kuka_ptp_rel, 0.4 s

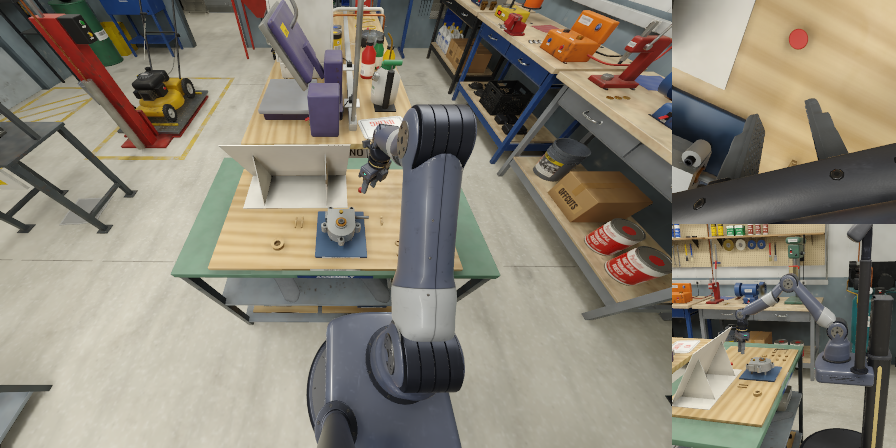R joints -1 51 67 7 58 -45, 625 30 104, 8 11 -99, 67 -74 -3, 40. Torso joints 539. Base. Head 0 54. Camera 14 154 714, 58 0 -81, 0 -100 0

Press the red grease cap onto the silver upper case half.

PTP_REL {A1 -0.67, A2 8.11, A3 -10.63, A4 0.69, A5 1.46, A6 -6.65}
